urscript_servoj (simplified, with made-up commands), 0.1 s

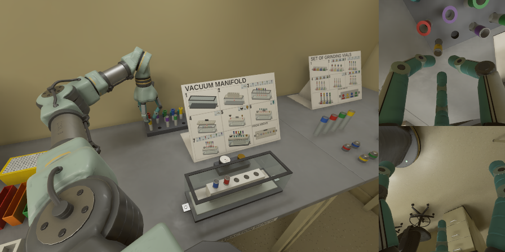R joints 162 66 -127 102 -123 153 -130, 332 -429 335, 0 0 -100, 14 -99 0, 142, tips 0 -84 145, 73 42 146, -72 42 146. L joints 102 91 -90 81 -137 127 -70, 325 661 105, 0 -1 -100, 97 -25 0, 25, tips 0 20 147, 17 -10 147, -18 -10 146. Torso joints 311. Base. Head 51 36. Camera 78 70 511, 50 63 -59, 78 -62 0
right: servoj([2.8337, 1.1595, -2.2250, 1.7717, -2.1476, 2.6698, -2.2633])
right: rq_move(0)
right: set_thumb([0.000, -0.084, 0.145])
right: set_index([0.073, 0.042, 0.146])
right: set_middle([-0.072, 0.042, 0.146])
left: servoj([1.7737, 1.5964, -1.5732, 1.4153, -2.3853, 2.2122, -1.2193])
left: rq_move(211)
left: set_thumb([0.000, 0.020, 0.147])
left: set_index([0.017, -0.010, 0.147])
left: set_middle([-0.018, -0.010, 0.146])
set_torso([0.311])
set_base([0.000, 0.000, 0.0000])
set_head([0.8987, 0.6337])

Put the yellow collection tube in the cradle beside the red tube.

right: servoj([2.8357, 1.1600, -2.2263, 1.7725, -2.1484, 2.6710, -2.2642])
right: set_index([0.073, 0.042, 0.145])
right: set_middle([-0.072, 0.041, 0.146])
left: servoj([1.7633, 1.5734, -1.5672, 1.3368, -2.3923, 2.1921, -1.2684])
left: set_index([0.018, -0.010, 0.147])
set_base([0.000, 0.000, -0.0003])
